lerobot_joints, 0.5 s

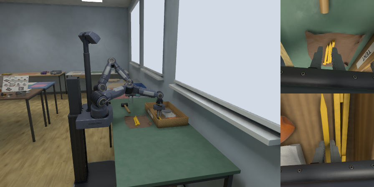R joints -35 96 -83 47 -110 -78 85, 637 -45 37, 0 0 -100, -100 4 0, 11. L joints 30 28 36 121 -23 38 -69, 382 136 140, 1 -39 -92, 100 1 0, 20. Torso joints 595. Base. Camera 144 -1588 688, 19 95 -25, 98 -19 0
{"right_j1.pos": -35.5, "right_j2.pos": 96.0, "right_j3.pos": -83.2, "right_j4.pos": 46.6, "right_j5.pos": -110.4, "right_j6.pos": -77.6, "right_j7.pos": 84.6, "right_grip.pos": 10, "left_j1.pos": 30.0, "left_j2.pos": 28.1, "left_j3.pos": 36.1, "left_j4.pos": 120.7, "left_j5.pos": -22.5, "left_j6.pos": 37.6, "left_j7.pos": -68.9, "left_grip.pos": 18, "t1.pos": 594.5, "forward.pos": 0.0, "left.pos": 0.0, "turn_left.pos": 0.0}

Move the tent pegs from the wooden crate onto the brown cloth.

{"right_j1.pos": -35.0, "right_j2.pos": 96.9, "right_j3.pos": -82.9, "right_j4.pos": 46.1, "right_j5.pos": -110.2, "right_j6.pos": -76.8, "right_j7.pos": 84.9, "right_grip.pos": 7, "left_j1.pos": 30.0, "left_j2.pos": 28.1, "left_j3.pos": 36.1, "left_j4.pos": 120.7, "left_j5.pos": -22.5, "left_j6.pos": 37.6, "left_j7.pos": -68.9, "left_grip.pos": 18, "t1.pos": 594.5, "forward.pos": 0.0, "left.pos": 0.1, "turn_left.pos": 0.0}
